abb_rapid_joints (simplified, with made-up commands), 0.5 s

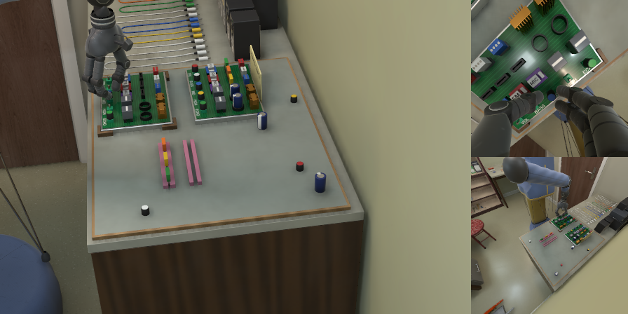R joints 110 15 -111 126 -68 9 -35, 528 34 66, -3 -3 -100, -59 -80 5, 22, tips 0 -23 177, 15 22 178, -15 21 178. Torso joints 607. Base. Camera 878 -1715 1112, -1 81 -59, 100 0 -3
MoveAbsJ [110.3,14.7,-110.8,126.1,-67.6,9.3,-34.6], v10, fine, tool0;
g_MoveTo 21.5;
Set_thumb [0.0,-22.6,177.0];
Set_index [15.2,21.6,178.0];
Set_middle [-15.2,21.3,178.2];
Set_torso [606.8];
Set_base [0.0,0.0,0.0];

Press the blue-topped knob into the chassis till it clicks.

MoveAbsJ [111.7,17.5,-110.4,130.8,-66.9,7.3,-32.7], v60, fine, tool0;
g_MoveTo 21.7;
Set_thumb [0.0,-23.1,177.0];
Set_index [15.2,21.4,178.0];
Set_middle [-15.2,21.9,178.2];
